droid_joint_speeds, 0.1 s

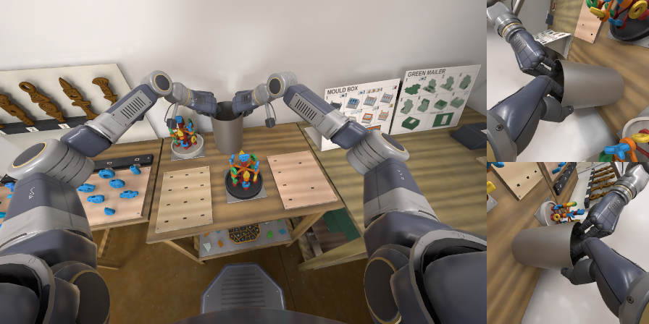R joints 21 79 -71 63 83 -54 -64, 681 -29 186, 57 -2 -82, 5 100 0, 0, tips 16 40 124, 26 52 125, 6 53 125, -10 40 61, -21 40 55. L joints 30 84 -78 59 104 -54 -84, 687 101 184, 57 -4 -82, 5 100 -1, 0, tips 13 -42 124, 21 -53 125, 3 -55 125, -10 -40 61, -21 -40 55. Torso joints 640. Base. Head -3 52. Camera 112 -3 594, 62 -3 -79, -5 -100 0

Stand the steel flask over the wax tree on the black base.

[-0.04, 0.27, 0.18, -0.01, 0.08, -0.28, 0.11, 1.00, 0.000, 0.000, 0.000, 0.000, 0.000, 0.000, 0.000, 0.000, 0.000, 0.000, 0.000, -0.009, -0.005, -0.002, -0.016, -0.04, 0.28, 0.20, -0.08, 0.05, -0.29, 0.12, 0.99, 0.000, 0.000, 0.000, 0.000, 0.000, 0.000, 0.000, 0.000, 0.000, 0.000, 0.000, -0.010, -0.006, 0.002, -0.016, 0.000, 0.000, 0.000, 0.00, 0.00, 0.00]
